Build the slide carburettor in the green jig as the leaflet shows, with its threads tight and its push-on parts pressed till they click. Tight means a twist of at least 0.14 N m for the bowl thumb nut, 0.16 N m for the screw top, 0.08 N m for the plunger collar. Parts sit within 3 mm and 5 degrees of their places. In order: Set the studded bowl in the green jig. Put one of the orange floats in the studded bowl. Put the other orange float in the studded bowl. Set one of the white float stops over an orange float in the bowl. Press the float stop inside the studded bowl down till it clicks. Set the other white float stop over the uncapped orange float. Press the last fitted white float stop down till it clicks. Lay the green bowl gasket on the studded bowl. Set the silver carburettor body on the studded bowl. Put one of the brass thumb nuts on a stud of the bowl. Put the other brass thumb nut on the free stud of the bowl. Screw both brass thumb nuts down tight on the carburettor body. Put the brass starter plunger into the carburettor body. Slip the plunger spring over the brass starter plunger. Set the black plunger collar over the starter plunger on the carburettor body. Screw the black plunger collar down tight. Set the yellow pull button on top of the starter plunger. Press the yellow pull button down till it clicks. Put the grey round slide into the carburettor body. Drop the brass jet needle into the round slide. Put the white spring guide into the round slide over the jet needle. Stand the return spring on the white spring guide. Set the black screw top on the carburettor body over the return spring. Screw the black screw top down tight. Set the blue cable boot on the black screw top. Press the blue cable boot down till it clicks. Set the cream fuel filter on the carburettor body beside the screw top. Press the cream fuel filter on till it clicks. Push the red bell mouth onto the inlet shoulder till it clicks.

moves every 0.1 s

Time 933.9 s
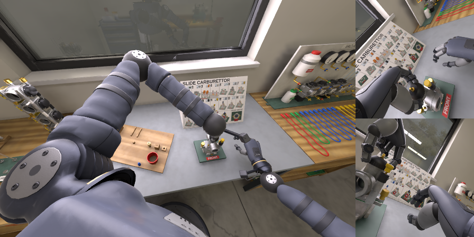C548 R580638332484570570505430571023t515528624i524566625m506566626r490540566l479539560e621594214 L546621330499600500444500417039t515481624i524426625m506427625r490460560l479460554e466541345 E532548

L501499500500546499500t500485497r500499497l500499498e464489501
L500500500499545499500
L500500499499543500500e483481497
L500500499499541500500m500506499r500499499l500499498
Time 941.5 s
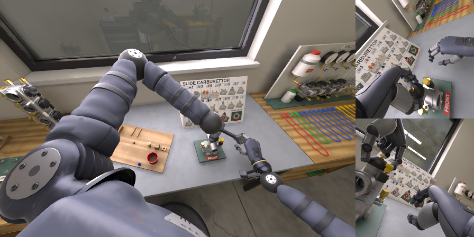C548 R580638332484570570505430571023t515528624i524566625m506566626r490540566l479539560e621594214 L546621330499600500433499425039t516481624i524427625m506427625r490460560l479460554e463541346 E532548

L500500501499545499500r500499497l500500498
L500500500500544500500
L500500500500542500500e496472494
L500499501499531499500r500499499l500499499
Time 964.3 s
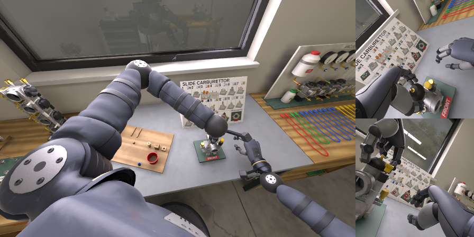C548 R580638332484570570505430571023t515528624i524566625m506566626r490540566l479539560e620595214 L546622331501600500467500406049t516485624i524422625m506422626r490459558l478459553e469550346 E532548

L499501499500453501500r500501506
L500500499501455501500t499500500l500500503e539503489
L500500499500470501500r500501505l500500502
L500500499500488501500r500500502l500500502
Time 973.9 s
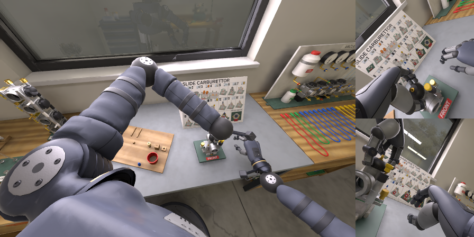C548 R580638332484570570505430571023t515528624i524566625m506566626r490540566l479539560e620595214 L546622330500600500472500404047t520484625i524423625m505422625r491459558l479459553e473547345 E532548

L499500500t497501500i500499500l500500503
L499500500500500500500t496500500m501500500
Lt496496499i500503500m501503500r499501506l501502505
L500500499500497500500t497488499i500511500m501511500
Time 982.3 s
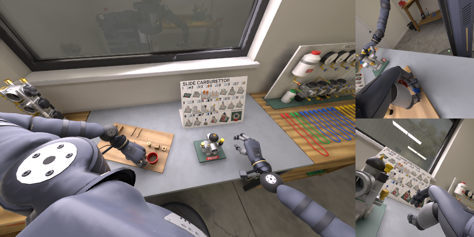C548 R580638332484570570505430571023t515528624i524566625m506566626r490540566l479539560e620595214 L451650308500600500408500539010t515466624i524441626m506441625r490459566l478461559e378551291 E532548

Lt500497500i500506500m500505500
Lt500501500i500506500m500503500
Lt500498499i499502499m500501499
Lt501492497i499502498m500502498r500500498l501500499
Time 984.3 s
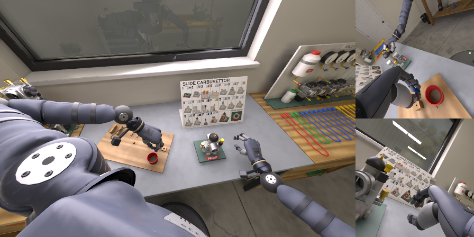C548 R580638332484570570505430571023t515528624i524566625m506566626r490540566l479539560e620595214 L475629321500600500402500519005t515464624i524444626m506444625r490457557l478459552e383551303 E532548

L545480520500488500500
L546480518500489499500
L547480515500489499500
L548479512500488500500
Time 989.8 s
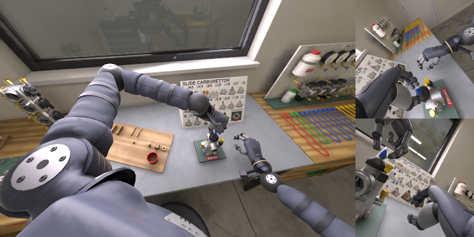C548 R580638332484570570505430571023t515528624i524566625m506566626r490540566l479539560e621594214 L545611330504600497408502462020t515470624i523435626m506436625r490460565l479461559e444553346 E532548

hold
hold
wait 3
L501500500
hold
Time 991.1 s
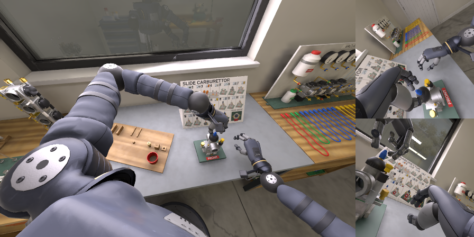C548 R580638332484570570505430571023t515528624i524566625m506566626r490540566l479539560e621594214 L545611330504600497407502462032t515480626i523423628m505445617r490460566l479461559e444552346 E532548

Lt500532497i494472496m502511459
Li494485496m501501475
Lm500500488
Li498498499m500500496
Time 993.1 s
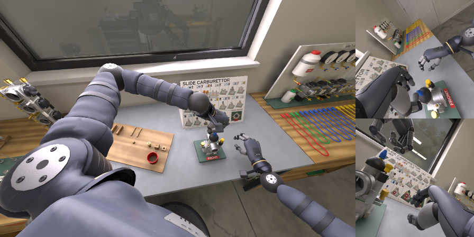C548 R580638332484570570505430571023t515528624i524566625m506566626r490540566l479539560e621594214 L546610331505600500408504462009t517470607i518436608m506456574r490460566l479461559e444552346 E532548

L500500501t500501500i500502500m501500500r500500501l500500501
Lt501496498i501505498m500500499r499500500l501500500
L500499501501500500500t502485494i502511494m500500498r500499498l500499498
Lt500499501i500498501m499500501r500500501l501500500
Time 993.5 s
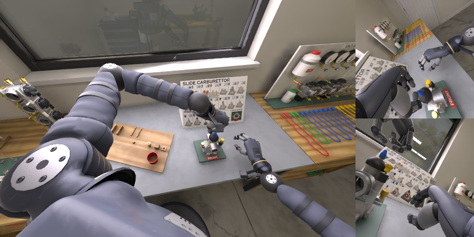C548 R580638332484570570505430571023t515528624i524566625m506566626r490540566l479539560e621594214 L546610331505600500408504462000t518465604i519444605m506457573r490460565l479461559e444552346 E532548

Lr500500501l500500501
Lt499507504m500500502
L500500500501500500500
hold
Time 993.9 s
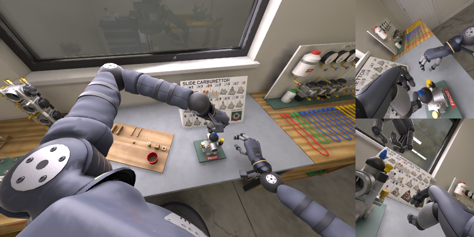C548 R580638332484570570505430571023t515528624i524566625m506566626r490540566l479539560e620594214 L546610331505600501408505462005t518468607i518438608m506457575r490460566l479461560e444552346 E532548

L500499500
hold
hold
L500501501501500500500
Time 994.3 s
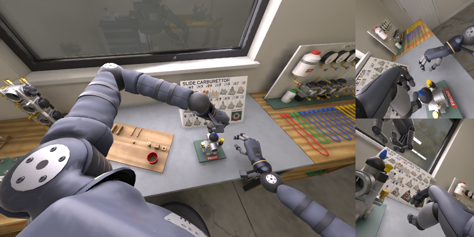C548 R580638332484570570505430571023t515528624i524566625m506566626r490540566l479539560e620594214 L546610331505600501407505462006t518468607i518438608m506457575r490460566l479461560e444552346 E532548

L500502501
L500503500
L500503499
L500503499
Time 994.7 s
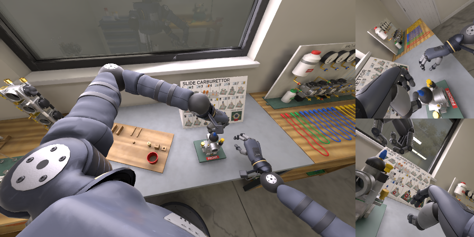C548 R580638332484570570505430571023t515528624i524566625m506566626r490540566l479539560e621594214 L546611331505600502408505462006t518468607i518438608m506457575r490460566l479461560e444553346 E532548

hold
hold
hold
Lt500495500i500505500
hold
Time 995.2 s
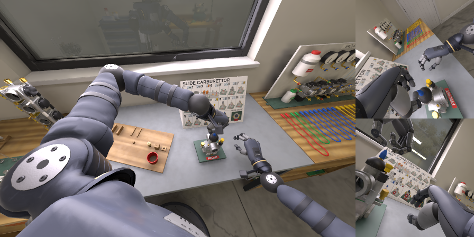C548 R580638332484570570505430571023t515528624i524566625m506566626r490540566l479539560e621594214 L546611331505600502407505462002t518466607i518440608m506457575r490460566l479461560e444553346 E532548

Li500505500
Li501505500
Lt500499500i501505500
Lt500503500i501505500
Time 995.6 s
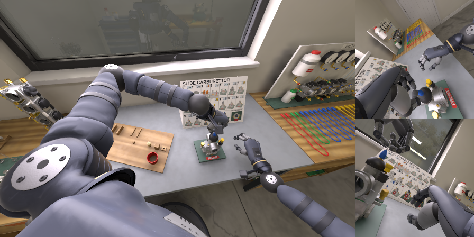C548 R580638332484570570505430571023t515528624i524566625m506566626r490540566l479539560e621594214 L546611331505600502407505462000t518463607i519446608m506457574r490460566l479461560e444553346 E532548

Lt500500499i500502499m500500499
Lt500496498i500504498m500500497r500500498l500500498
Lt501493497i501505497r500500497l501500497
Lt501494497m500500497r500500497
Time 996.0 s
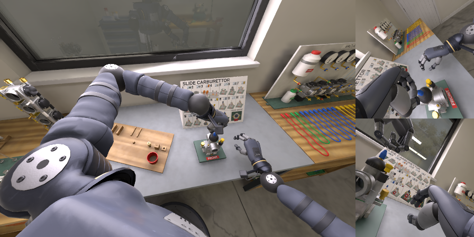C548 R580638332484570570505430571023t515528624i524566625m506566626r490540566l479539560e620594214 L546611331505600502407505462000t518461605i520450607m506457572r490460564l479461558e444553346 E532548

Lt500497499m500500497r500500497l501499497
Lt500499500i500501500m500500497r500500497
Lm500500497r500500497l500500498
L500501500r500499498l500500498
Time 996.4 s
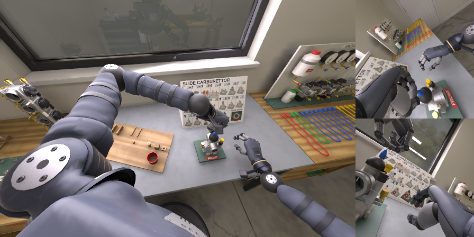C548 R580638332484570570505430571023t515528624i524566625m506566626r490540566l479539560e621594214 L546611331505600502407505462000t518461606i520450607m506457568r490460561l479460555e444553346 E532548

L500503500t500498499i500502499l500500499
L500505500
L500505500
L500505500l500500501
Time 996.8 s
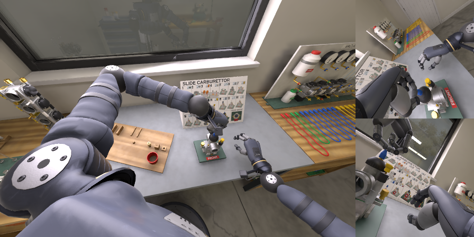C548 R580638332484570570505430571023t515528624i524566625m506566626r490540566l479539560e621594214 L546613331505600502407505462000t517461606i519450607m506457567r490459560l479460554e445554346 E532548

L500506500
L499508500t500497499m500500501r500500501
L499510500t501495498i501505498m500499500r500499500l501500499
L499513500t501494498m500499498r500499498l501499498
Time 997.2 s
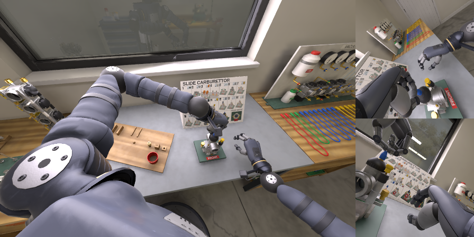C548 R580638333484570570505430571023t515528624i524566625m506566626r490540566l479539560e621594215 L546614332505600503408506462000t517461604i520450606m506456568r490459560l479460554e445555346 E532548

L499516500m500500497
L499517500m500500497r500499497l500499498
L499520500m500500497l500499498
L499521500m500499498r500499498
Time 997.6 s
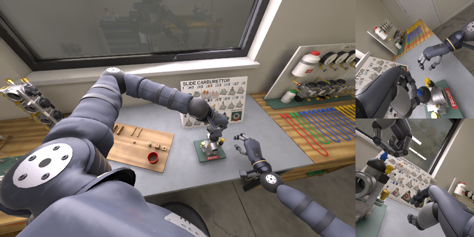C548 R580638333484570570505430571023t515528624i524566625m506566626r490540566l479539560e621595215 L547614332506600503408507463000t518461603i520450605m506456564r490458557l479459552e445556347 E532548

L499521500t501494500
L499517500
L499510500e502500500
L499503500t501495501i500504501e499496501
L499497500t501494500i500505500e501496500
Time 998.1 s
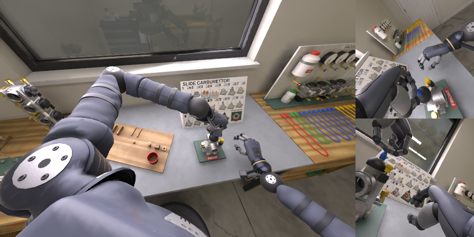C548 R580638332484570570505430571023t515528624i524566625m506566626r490540566l479539560e621594215 L546614332505600502407506462000t517461604i520450606m506455563r490457556l478458551e445554346 E532548

L499493500e500495500
L500490500i500505498
L499492499t501493497i501505497r499500499
hold
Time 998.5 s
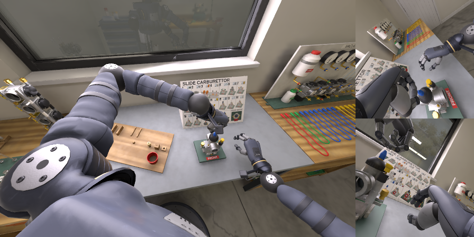C548 R580638332484570570505430571023t515528624i524566625m506566626r490540566l479539560e621594214 L546611331505600502407505462000t517461606i520450607m506455563r490457556l478458551e444553346 E532548

L500499500
hold
hold
L500491500t501495497i499503497r500500501
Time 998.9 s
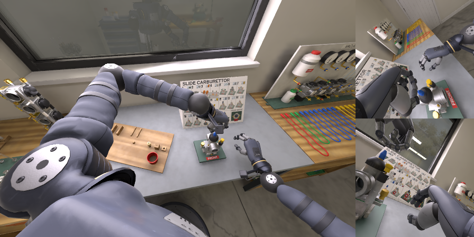C548 R580638332484570570505430571023t515528624i524566625m506566626r490540566l479539560e620594214 L546611331505600502407505462000t517460606i522451607m506455563r490457556l478458551e444552346 E532548

L497483500t500502499i498497499m500501504r500500503l501501503
L487482501500502499500t500509502i498489501m500500506r500502508l501502507
L475489502500504499500t500511501i498486501m500502508r500501506l501502505
L462503503500506500500i498488501m500501508r500501503l500501502
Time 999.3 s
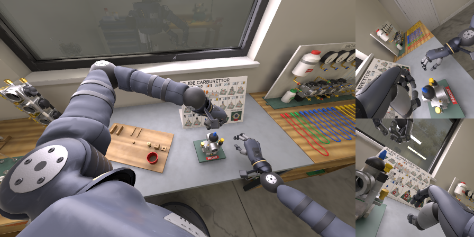C548 R580638332484570570505430571023t515528624i524566625m506566626r490540566l479539560e620594214 L542605332505600502407506464000t517465606i520444607m506456568r490459561l479460556e437550345 E532548

L453516503500507500500i498494500r500500502l500500502
L449524503499507499500r500500502l500500502e444505478
L449524503500507499500t500499500i499501500
L450523504500507500500t500499500i500501500r500500502l500500501
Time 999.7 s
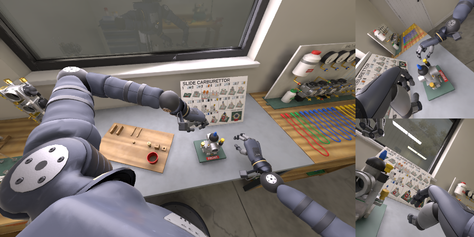C548 R580638332484570570505430571023t515528624i524566625m506566626r490540566l479539560e621594214 L523611333506600502404507473010t517471607i518435608m506457574r490459564l478460558e415552335 E532548

L450524503500508500500
L450524503500508500500r500501501
L449524503500508500500
L450524504500507500500
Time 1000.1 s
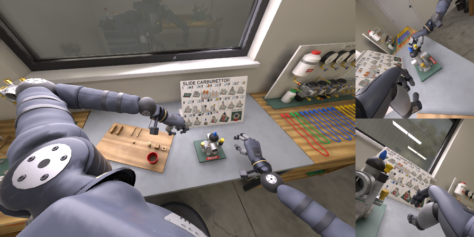C548 R580638332484570570505430571023t515528624i524566625m506566626r490540566l479539560e621594214 L499623334507600501401507486008t517470607i518436608m507457574r490460566l478460559e396553320 E532548

L450524504500507500500
L450524504500508500500
L450523504500508499500
L454521504500508499500
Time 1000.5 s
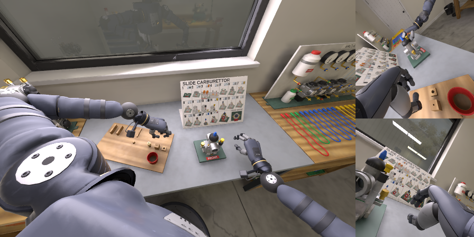C548 R580638332484570570505430571023t515528624i524566625m506566626r490540566l479539560e621594214 L477633336508600500400508496008t517470607i518436608m507457574r490460566l478460559e385552306 E532548

L459519503501507500500
L468516503501506500500
L476512502500504500500
L487506501
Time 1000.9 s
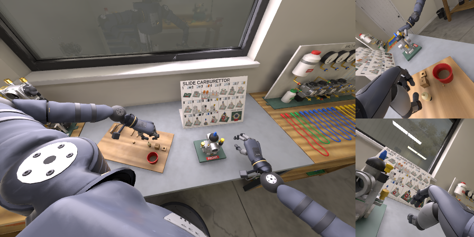C548 R580638332484570570505430571023t515528624i524566625m506566626r490540566l479539560e621594214 L463640337509600500400509503008t517470607i518436608m507457574r490460566l478460559e382551301 E532548

L496502500500501500500
L500500500
hold
L500498500
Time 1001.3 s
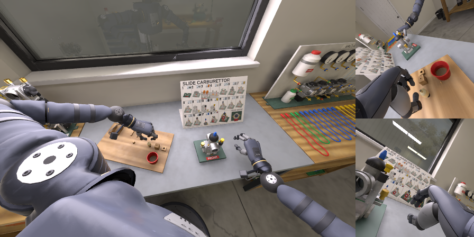C548 R580638332484570570505430571023t515528624i524566625m506566626r490540566l479539560e621594214 L462640337509600500401509504008t517470607i518436608m507457574r490460566l478460559e382551300 E532548

L500492500e498501494
L500486502e497501492
L501483509e499502496
L501484516
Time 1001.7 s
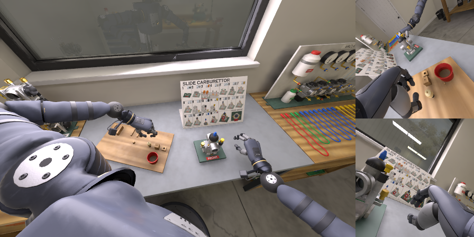C548 R580638332484570570505430571023t515528624i524566625m506566626r490540566l479539560e621594214 L462635339509600500401509504008t517470607i518436608m507457574r490460566l478460559e381552298 E532548

L501488518
L501492515
L501496508
L500498502
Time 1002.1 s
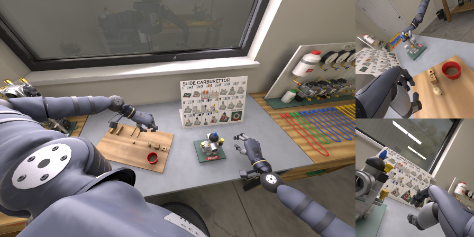C548 R580638332484570570505430571023t515528624i524566625m506566626r490540566l479539560e620594214 L462631345509600500400509504008t517470607i518436608m507457574r490460566l478460559e382552300 E532548

hold
hold
L500494500
L500489499
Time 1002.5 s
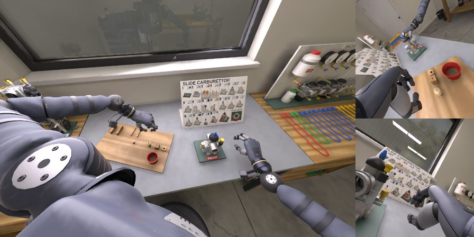C548 R580638332484570570505430571023t515528624i524566625m506566626r490540566l479539560e621594214 L462630345509600500401509504008t517470607i518436608m507457574r490460566l478460559e382552300 E532548

L499499493
L499513488
L499522485
L499523486
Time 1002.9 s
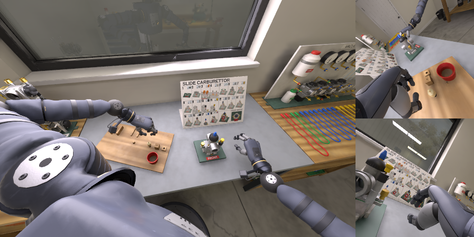C548 R580638332484570570505430571023t515528624i524566625m506566626r490540566l479539560e621594214 L462634341509600500400509504008t517470607i518436608m507457574r490460566l478460559e381552299 E532548

L499519489
L499514493
L500507496
hold
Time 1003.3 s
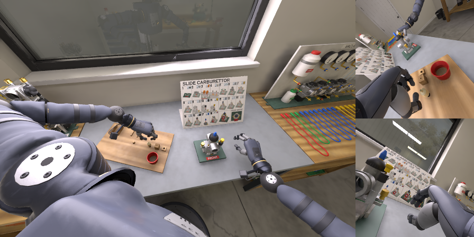C548 R580638332484570570505430571023t515528624i524566625m506566626r490540566l479539560e621594214 L461640337509600500401509504008t517470607i518436608m507457574r490460566l478460559e382552300 E532548

L500500499
hold
L499501499
L499505496
L499510493
L500512495
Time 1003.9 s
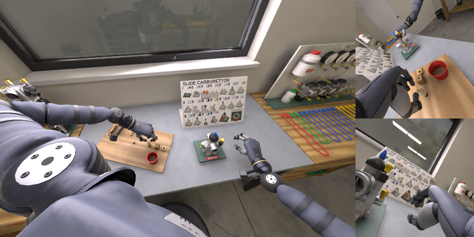C548 R580638332484570570505430571023t515528624i524566625m506566626r490540566l479539560e621594214 L461642336509600500400509504008t517470607i518436608m507457574r490460566l478460559e382552300 E532548

L500511498
L500507500
hold
hold
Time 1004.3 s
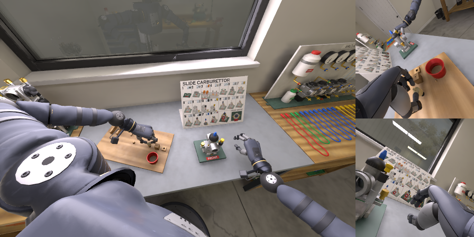C548 R580638332484570570505430571023t515528624i524566625m506566626r490540566l479539560e621594214 L461646335509600500400509504008t517470607i518436608m507457574r490460566l478460559e383552302 E532548

hold
Lt500496500i500505500
hold
Lt500496500i500505500
Li500505500
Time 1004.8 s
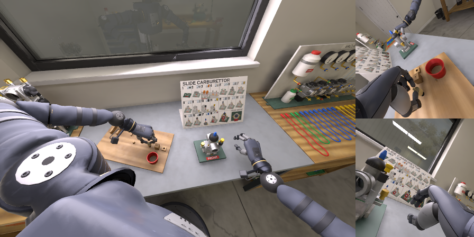C548 R580638332484570570505430571023t515528624i524566625m506566626r490540566l479539560e621594214 L461646335509600500400509504003t517467607i518440608m507457574r490460566l478460559e383552302 E532548

Lt500498500i500505500
Li501505500
Lt500498500i500501500
Lt500497500
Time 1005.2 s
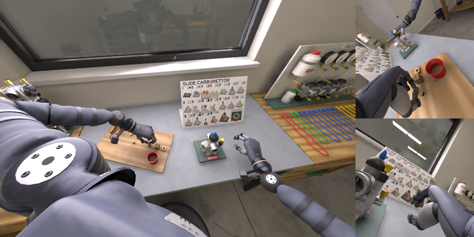C548 R580638332484570570505430571023t515528624i524566625m506566626r490540566l479539560e621594214 L461645335509600500400509504000t517465607i519444609m507457574r490460566l478460559e383552302 E532548

Lt500496500
hold
Lt500496499i500500499
Lt500496499
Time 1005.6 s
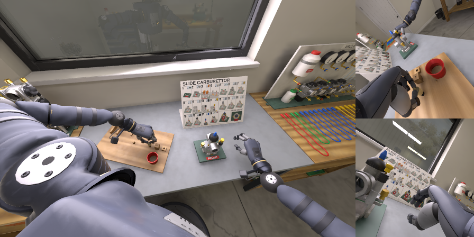C548 R580638332484570570505430571023t515528624i524566625m506566626r490540566l479539560e621594214 L461645335509600500400509504000t517463607i518443609m507457574r490460566l478460559e383552302 E532548

hold
Lt501497500
Lt501501500
Lt501499499i501504498m500500498r500500499
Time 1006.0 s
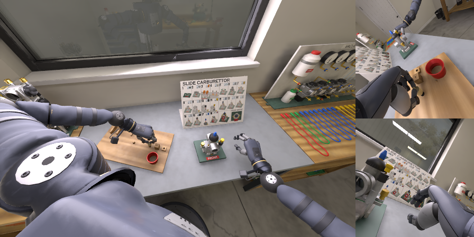C548 R580638332484570570505430571023t515528624i524566625m506566626r490540566l479539560e620594214 L461645335509600500400509504000t517460606i518442608m507457574r490460566l478460559e383552302 E532548

Li501505498m500500497r500500497l501500497
Lt501498499m500500497
Lm500500497r500500497
Lm500500497r500500497l501500498
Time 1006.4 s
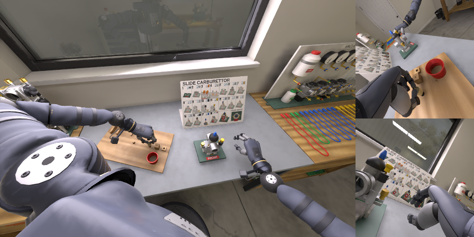C548 R580638332484570570505430571023t515528624i524566625m506566626r490540566l479539560e621594214 L461645335509600500400509504000t517461606i519444608m507457572r490460563l479460557e383552302 E532548

Lm500500497l500500498
Lm500500497r500500497l500500498
hold
L500498500t500497499m500500497r500499498l500499498
L500494500
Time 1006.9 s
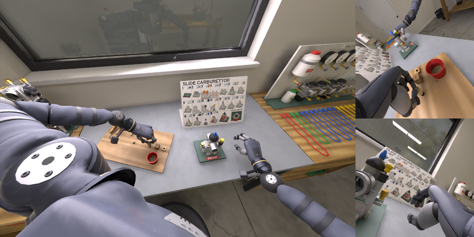C548 R580638332484570570505430571023t515528624i524566625m506566626r490540566l479539560e621594214 L461645335509600500400509504000t517461606i519444608m507457566r490460559l478460553e382552301 E532548

L500490500
L500488500t501496498m500499499r500499499l500499499
L502483501
L505475502
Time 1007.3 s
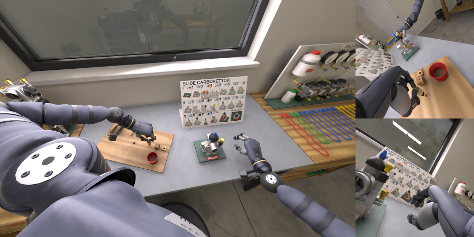C548 R580638332484570570505430571023t515528624i524566625m506566626r490540566l479539560e621594214 L462638336509600500400509504000t517461606i519444608m507456565r490459558l478459552e381551299 E532548

L510474504500497500500
L515480506500491501500
L521486508500486501500
L527489511500482500500
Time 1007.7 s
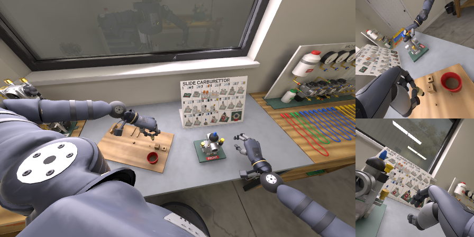C548 R580638332484570570505430571023t515528624i524566625m506566626r490540566l479539560e621594214 L469630339508600501401508490000t517461606i519444608m507456565r490458558l478459552e381550298 E532548

L531490513500481499500
L532491512500481499500
L533491512500481500500
L533490513500481500500
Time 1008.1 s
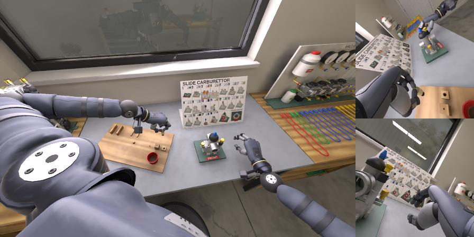C548 R580638332484570570505430571023t515528624i524566625m506566626r490540566l479539560e621594214 L482627344507600503407508463000t517461606i519444608m507456565r490458558l478459552e386552307 E532548

L533490513500480500500
L533490511500480500500
L533489508501480499500
L532489504501480499500e531503532
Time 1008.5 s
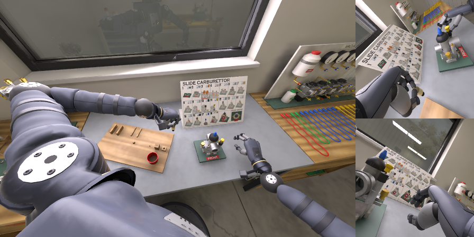C548 R580638332484570570505430571023t515528624i524566625m506566626r490540566l479539560e621594214 L495623348507600505419508442000t517461606i519444608m507456565r490458558l478459552e395554319 E532548

L531490500500480500500
L531489496500480500500
L531490492500480500500
L530490488501480500500
